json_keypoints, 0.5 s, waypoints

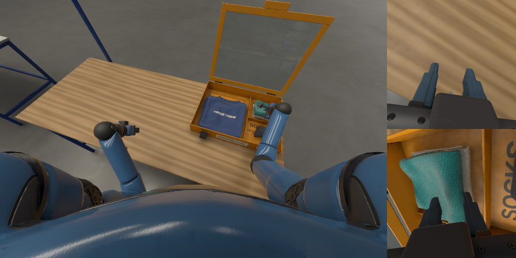R 626 -489 83, 52 -17 -84, -79 26 -55, 36. L 449 338 161, 50 0 -86, 1 -100 0, 40. Base. Head 0 60. Camera 97 0 788, 50 0 -87, 0 -100 0
{"right": {"points": [563.7, -468.7, 183.6, 648.4, -496.6, 98.5, 604.2, -482.0, 68.0]}, "left": {"points": [389.1, 337.7, 264.8, 449.7, 307.8, 161.1, 449.1, 368.3, 161.0]}, "base": [0.0, 0.0, 0.000], "head": [0.001, 1.048]}

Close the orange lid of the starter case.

{"right": {"points": [531.9, -435.1, 258.0, 617.3, -463.0, 173.8, 573.4, -448.5, 142.8]}, "left": {"points": [389.0, 337.7, 264.8, 449.6, 307.8, 161.2, 449.0, 368.3, 161.0]}, "base": [-0.1, 0.2, 0.000], "head": [0.003, 1.046]}
